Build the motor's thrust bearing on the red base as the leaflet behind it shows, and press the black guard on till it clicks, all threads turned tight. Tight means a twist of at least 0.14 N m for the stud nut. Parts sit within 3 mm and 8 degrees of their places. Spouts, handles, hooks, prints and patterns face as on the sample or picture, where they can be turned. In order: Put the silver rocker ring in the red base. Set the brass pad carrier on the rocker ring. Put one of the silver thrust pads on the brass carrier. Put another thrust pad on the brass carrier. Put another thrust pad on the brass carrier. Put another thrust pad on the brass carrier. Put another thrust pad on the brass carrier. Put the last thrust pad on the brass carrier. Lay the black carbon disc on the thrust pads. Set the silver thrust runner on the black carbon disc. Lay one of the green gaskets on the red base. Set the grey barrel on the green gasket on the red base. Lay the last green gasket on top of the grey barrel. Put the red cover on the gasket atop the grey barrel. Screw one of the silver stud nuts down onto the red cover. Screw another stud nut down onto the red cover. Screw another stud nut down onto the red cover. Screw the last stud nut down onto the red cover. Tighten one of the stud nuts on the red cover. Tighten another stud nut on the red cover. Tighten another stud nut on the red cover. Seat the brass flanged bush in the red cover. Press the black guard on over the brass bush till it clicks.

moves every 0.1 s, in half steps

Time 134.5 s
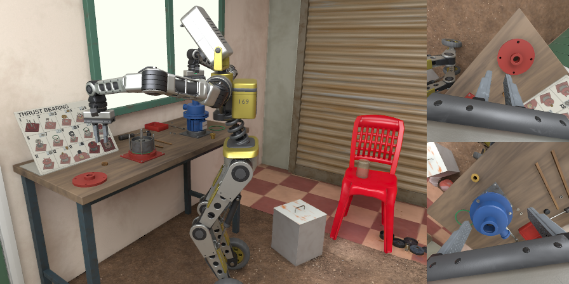C517 R474577740500600500413500451110e528554776 L387600578500600500401501510024e449534543

R556496576500504500500e611494467
R559500584501504499500e616480455 Le500498500
R562508587501504499500e613472443
R563516588501506499500e601462436
R561528585e587454432
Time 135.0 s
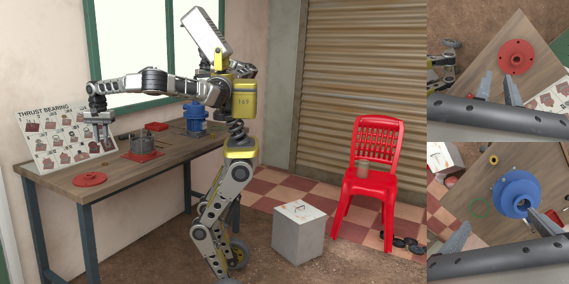C517 R490578762500600500411500455110e557549763 L387600578501600500401501510024e449534543

R558542582500504500500e568450436
R554556575500504500500e549474450
R550568568503504500500
R540582556
R530592543500502500500
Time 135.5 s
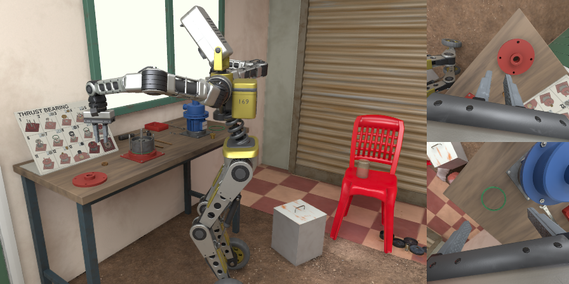C517 R504594781500600500409500458110e569543751 L387600578500600500401500510024e449534543

R520600528500502500500
R511606515e497522506
R503608506e495524510
R499608501e489524515
R500598500e489518515
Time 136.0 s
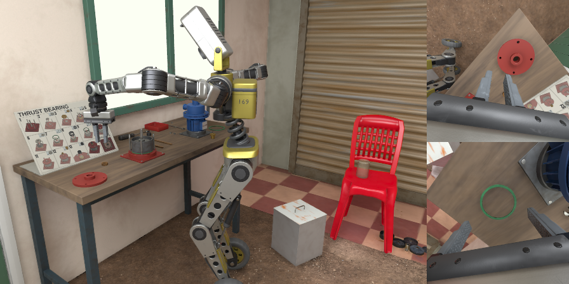C517 R507622785500600500409500458110e569549753 L387600578500600500401500510024e449534543

R500580500e485518516
R499552499
R499522499
hold
hold
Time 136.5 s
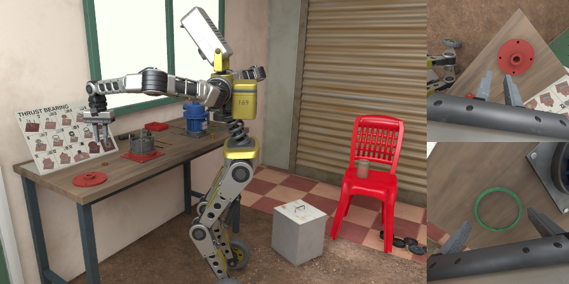C517 R506634785500600500409500458110e566551756 L387600578500600500401500510024e449535543

hold
R501524501
R500546503
R499546501
R499530501e494512508
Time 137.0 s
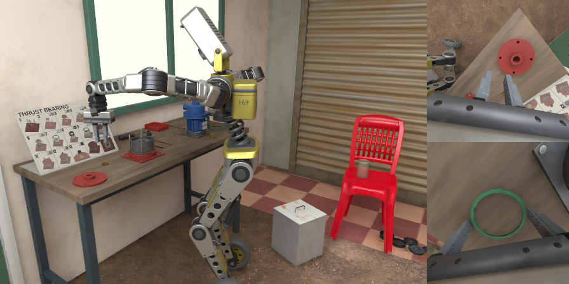C517 R507642785500600500409500458110e564552758 L387600578500600500401501510024e449535543

R500514500
hold
R501506499
hold
R500500500500500500497
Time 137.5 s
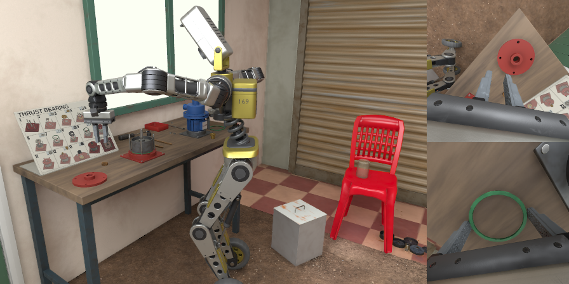C517 R506643785500600500409500458110e564553758 L387600578501600500401501510024e449534543

R500500500
R499500499500500500497
hold
R500500500500500500497
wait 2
R500464500
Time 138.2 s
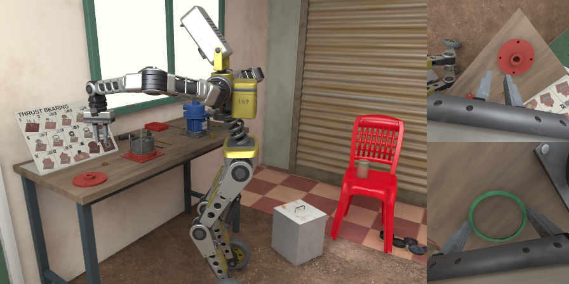C517 R506643785500600500409500458107e564553758 L387600578500600500401500510024e449534543

R500426500e518482481
R500400500e525480474
R500392500e518480478
R500388500e514480482
R500386500e509478486
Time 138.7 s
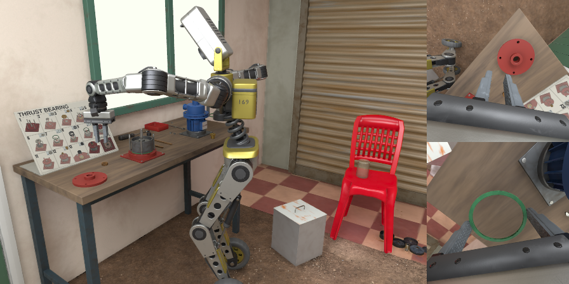C517 R506618785500600500409500458107e569548752 L387600578500600500401500510024e449534543

R499386499e509482489
R497388494e503484494
R485392481
R473402465499498499500
R458422441499496499500
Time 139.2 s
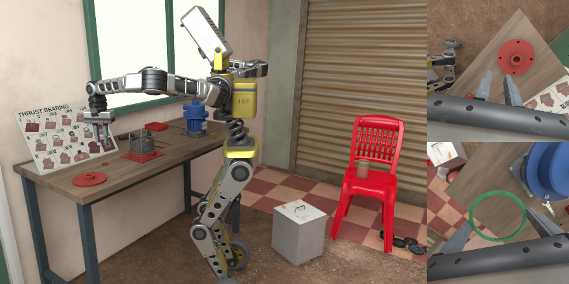C517 R503589782500600500409500458107e569543752 L387600578501600500401501510024e449534543

R446446425499496501500
R436470415499496501500
R434484409499494499500e451498544
R432492407499494499500e436502552
R432494407499496501500
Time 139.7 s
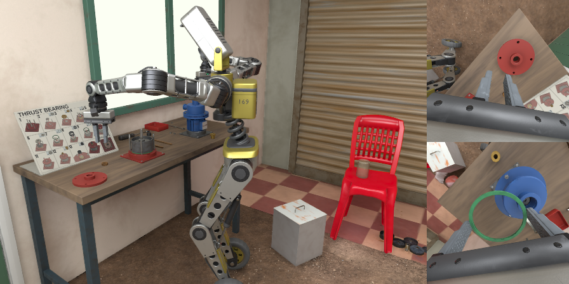C517 R487581760501600501411501454107e558541762 L387600578500600500401500510024e449534543

R432496407499496501500
R432498407499494501500
R432500410499494501500
R435502413499496501500
R437504412497496500500
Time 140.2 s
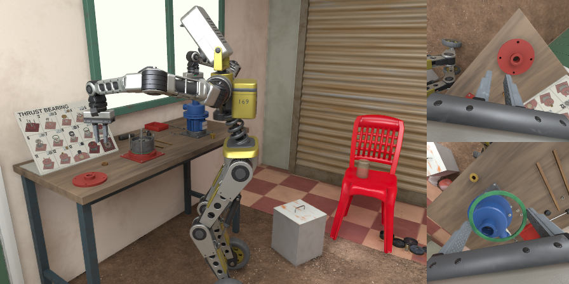C517 R470580736500600500413500450107e525548776 L387600578500600500401500510024e449534543

R437506412499496499500e317564503
R434508412500496500500e333538479
R434508409499494501500e356506463
R434512406499494501500e378486457 Le500500500
R434514409499494501500e392472452
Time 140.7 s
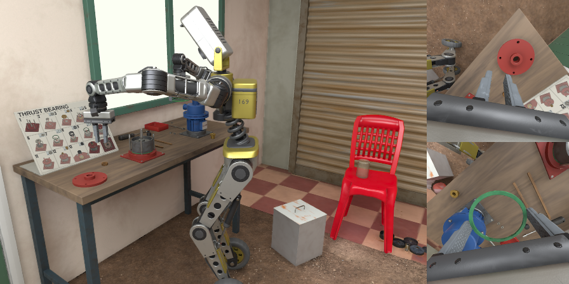C517 R453582712500600500416500446107e483556771 L387600578500600500401500510024e449534543

R434518409499494501500e406464447 Le500500500
R434522409e417460443
R434524409499496501500e421468437
R434524412499494501500
R434526412499494501500
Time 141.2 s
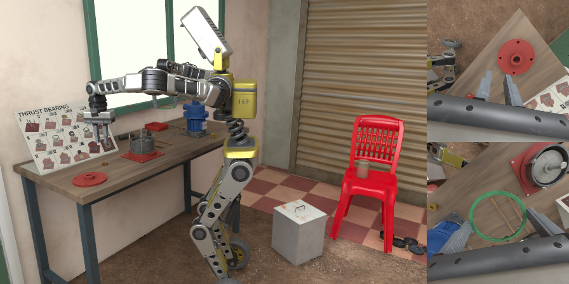C517 R435588688500600501418500443107e460548754 L387600578500600500401501510024e449534543

R435528410497494500500
R435530410
R435530410499496501500
R434534412499494501500
R438540416
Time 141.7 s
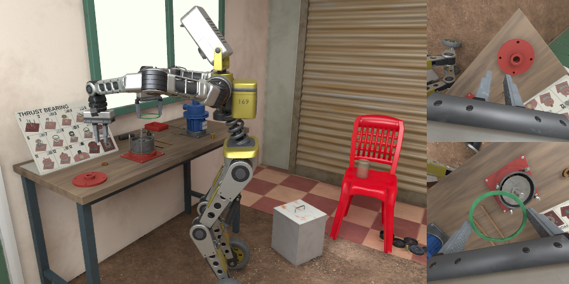C517 R418595665500600501421501439107e445551731 L387600578500600500401500510024e449534543

R451546434497496500500
R467548457
R481536479
R493516493499498501500
hold
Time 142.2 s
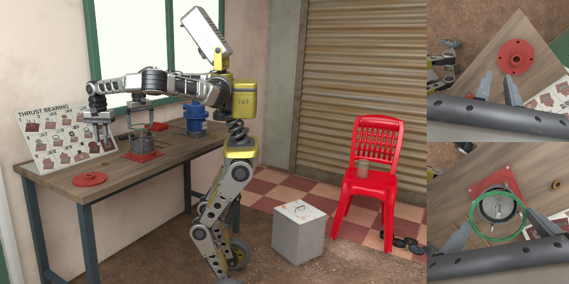C517 R411605654500600500422500437107e441555719 L387600578500600500401500510024e449534543

hold
R500526500
R500552500499502501500
R501552499
R500536500
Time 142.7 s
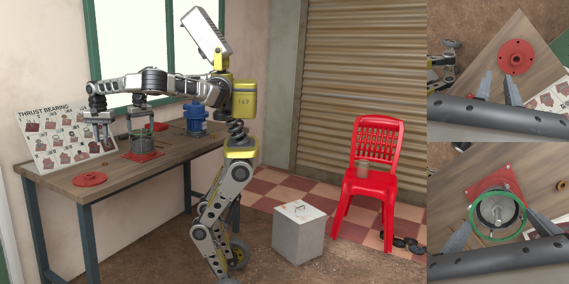C517 R411613654500600499422499438107e441559720 L387600578501600500401501510024e449534543

R500532500
R500534500
R500528500
R499520499
hold
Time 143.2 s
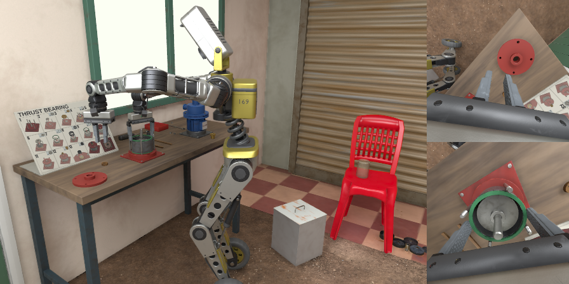C517 R411620654499600499422499438107e442563719 L387600578500600500401500510024e449534543

hold
hold
R500502500500500500503
hold
hold
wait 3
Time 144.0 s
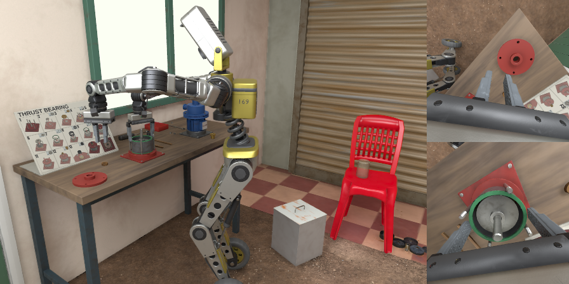C517 R411620654500600500422500438110e442563719 L387600578500600500401500510024e449534543

R502472509500502500500 L486524499500502500536
R505444520500506500500 L470550500500504500500
R506436546499512501500 L457568501500504500500
R512450573500518500500 L453574502500506500500
R514464593500524500500 L453578502501506501500
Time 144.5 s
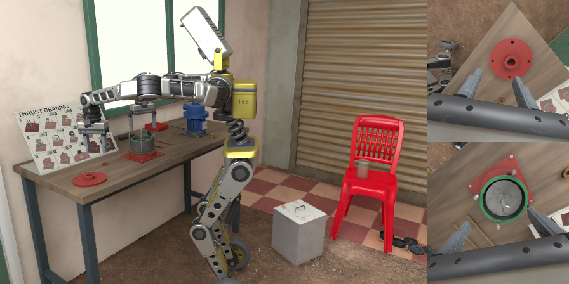C517 R412609663499600500417499444110e444557728 L379613578501600500401501514060e442541549

R516478599500526500500 L455576501500506503500
R517486603501526499500 L460566501500506503500
R517490606501526499500 L469552501
R517492606500528500500 L482528500
R517492603500528500500 L494508500
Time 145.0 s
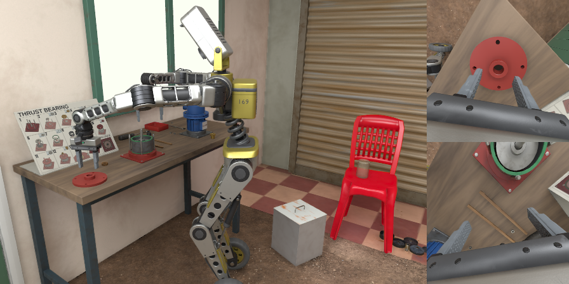C517 R417605690499600500406499466110e457556751 L370628578500600500402500517060e436551558

R517492603500528497500
R516492604500528497500
R517492606501526499500
R519490604500526500500 L500500500
R519490604500528500500e573490545
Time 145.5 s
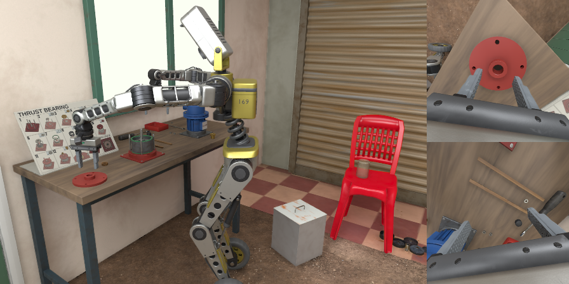C517 R421602718500600499400500491110e475555766 L370628578500600500402500517060e436551557

R517492603500528500500e566488535
R514492593501524499500
R512494576501520499500
R506498543
R502500514
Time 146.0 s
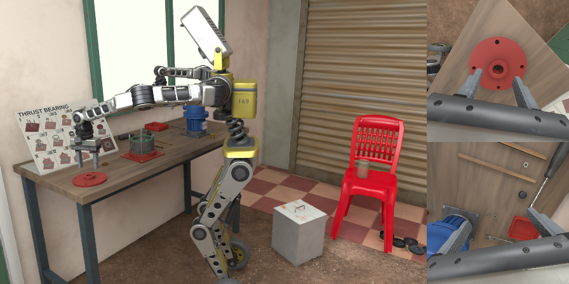C517 R425601739500600500401500511110e488554773 L370628578500600500402500517060e436551558

hold
hold
R500500500
L500502500
L499520501
L499540501
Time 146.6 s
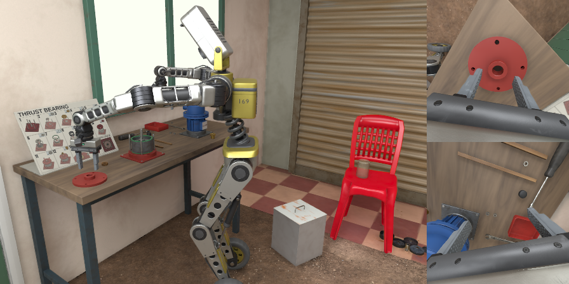C517 R425601740500600500401500510110e488554773 L370631578500600500402500517060e435551558

L500546500499502499500
L499540499
L499530501500500500500
L500522500
L500510500
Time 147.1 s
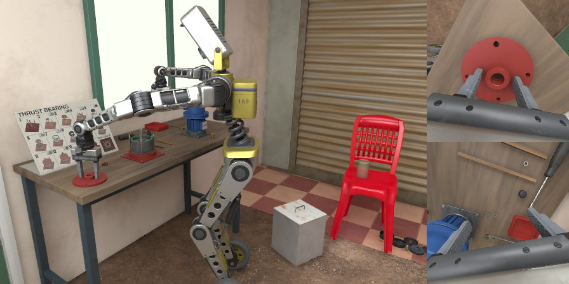C517 R425601740500600500401500510110e488554773 L370640578500600500402500518060e434557561

hold
hold
hold
L500500500500500500471
hold
L500500500
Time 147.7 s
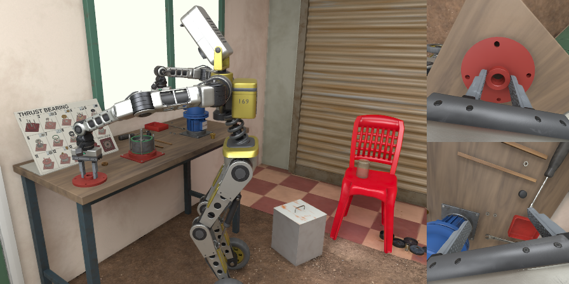C517 R425601740500600500401500510110e488554773 L370640578500600500402500518043e434557561

hold
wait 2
L507472510
L514446525
L520420546501498501500e506442486
L531408564
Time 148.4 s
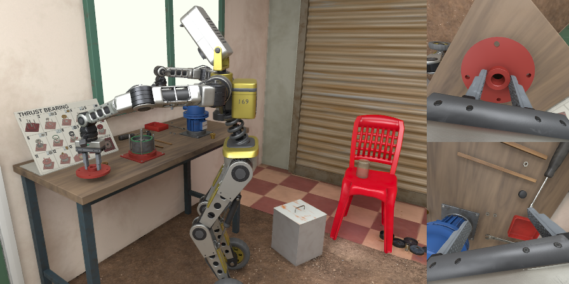C517 R425601740500600500401500510110e488554773 L374630585500600500401500517043e435551558

L536414573500498500500
L537422574500498500500
L539430576500498500500
L538432578501498501500
L541436581501498501500
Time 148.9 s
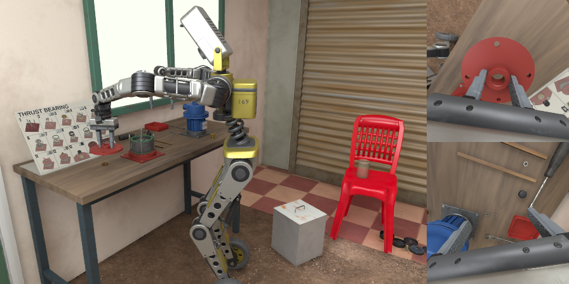C517 R425601740500600500401500510110e488554773 L384612604500600500401500515043e437539559

L543440583500498500500e497460527
L544446584500498500500e495462534
L545452586500498500500e494466538
L547458587500498500500e494472541
L548462589501498501500e492474548
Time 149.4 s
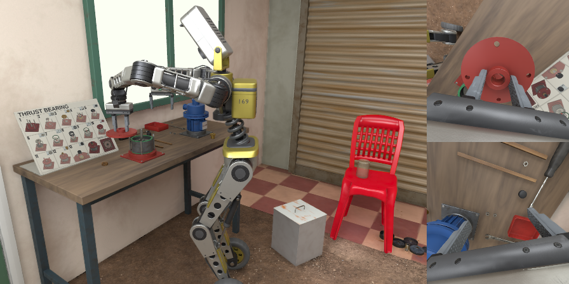C517 R425601740500600500401500510110e488554773 L396601627500600500401500513043e435530568

L549470590501498501500e492476553
L549476590500498500500e493478561
L548484592501498499500e493484563
L545494586500498500500e493492563
L535508565e493500552
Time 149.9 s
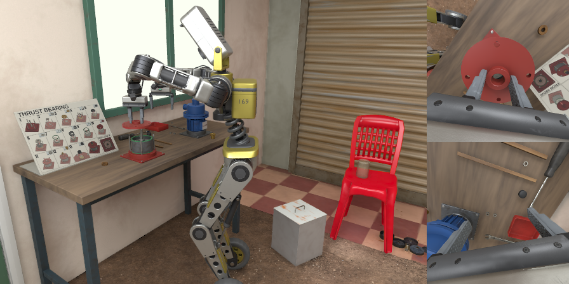C517 R425601740500600500401500510110e488554773 L408599651500600499401500511043e433526584

L523520541500498500500e494506535
L510514518e496506517
Le500500506
L500492500
hold
L501494499
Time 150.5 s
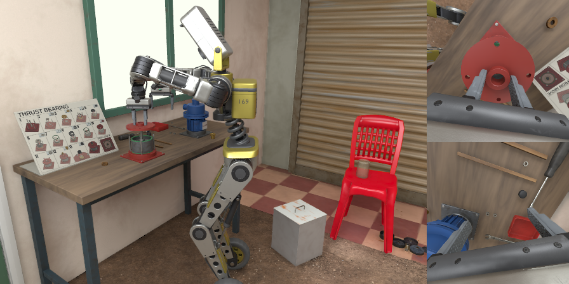C517 R425601740500600500401500510110e488554773 L410602654500600500400500510043e432527589

L501500499501502501500
L504510499
L504520499
L503526500
L501526501
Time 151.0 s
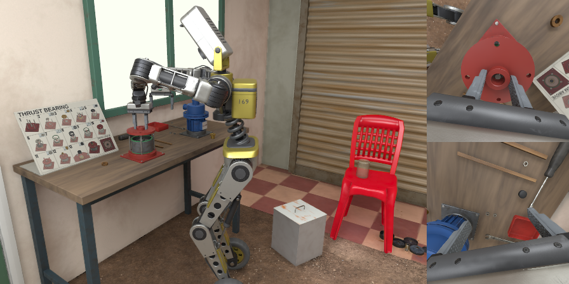C517 R425601740500600500401500510110e488554773 L411608654500600500401500511043e431529589

L500524500
L500524500
L501522499
L501518499
L503510500
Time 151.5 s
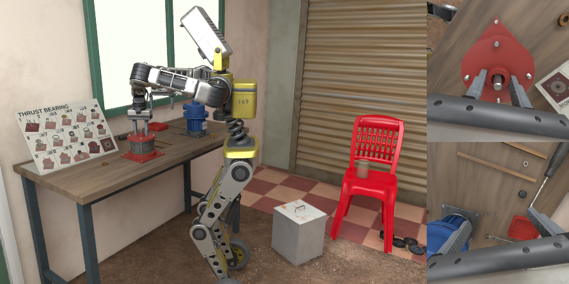C517 R425601740500600500401500510110e488554773 L411616654500600500401500511043e430534590

L501502501
hold
hold
L500496500500506500500
L500496500500512500500
L500496500501514501500
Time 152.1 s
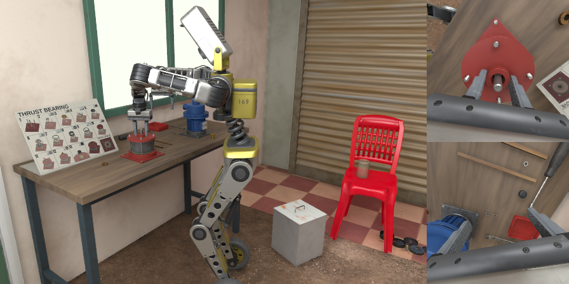C517 R425601740500600500401500510110e488554773 L411616654500600500401500514043e430534590

L500496500501516501500
L500496500500514500500
hold
hold
L500494500500500500500
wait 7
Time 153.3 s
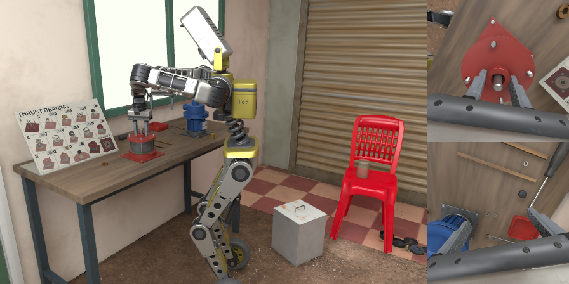C517 R425601740500600500401500510110e488554773 L411616654500600500402500520043e430535589

L500492500500500500510
L500500500500500500508
hold
hold
hold
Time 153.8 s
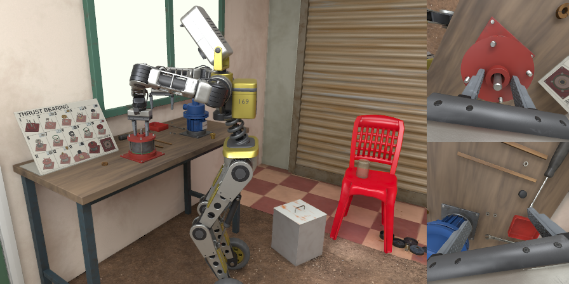C517 R425601740500600500401500510110e488554773 L411616654500600501402500520051e430535589

hold
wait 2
R505520512500492500460 L499470496500502500500
R512542522500480500460 L498440489
R517560531500472500460 L491422473
R520566534500468500460 L485422454500498500500
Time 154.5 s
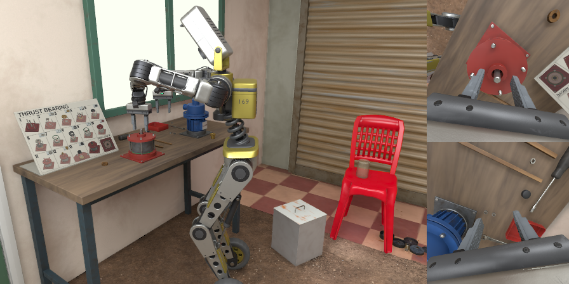C517 R427608744500600500400500498058e492556774 L410606651500600500402500521051e431530585

R518568535501468501468 L479432432
R518568535501468501500 L475450415500498500500
R519568536500468500500 L471472405500496500500e525490426
R518566535500468500500 L468488399499496499500e525498429
R517556531500474500500 L468498396499496499500e525508432
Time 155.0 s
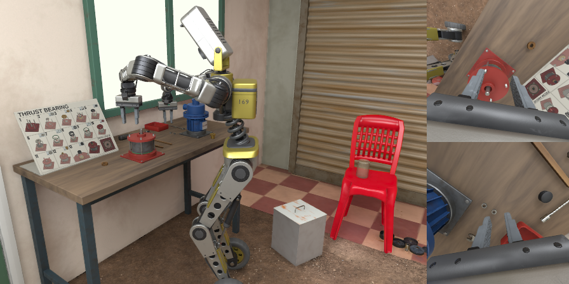C517 R432627753500600500405500469026e499559776 L403594629500600501402500518051e437526567

R513544523500480500500 L468504396e526512433
R506524513500488500500 L468510396499496501500
R501508504 L468510399499496501500
L470514398499496499500
L468514399499496499500
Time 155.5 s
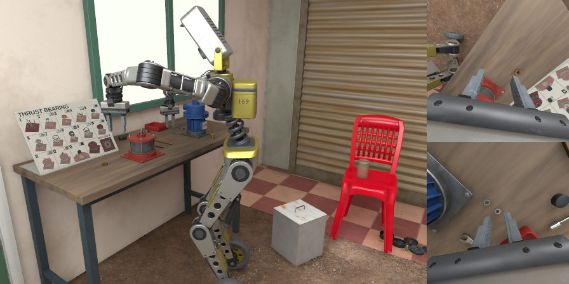C517 R434633756500600500409500460026e501560776 L395597602500600501401500515051e444530550

L468516399499496501500
L470516404499496501500e523512469
L476514419
L482510441500498500500
L490506466
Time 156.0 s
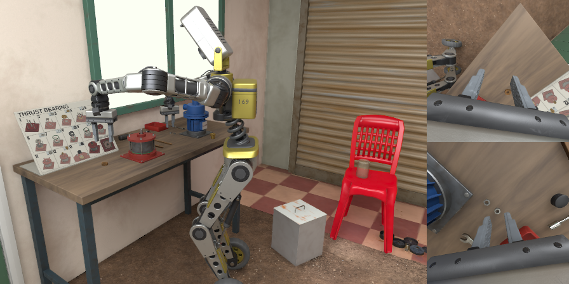C517 R434633756500600500408500460026e501560776 L388600579500600500401500512051e449535543

hold
hold
hold
hold
R501518499500496500500
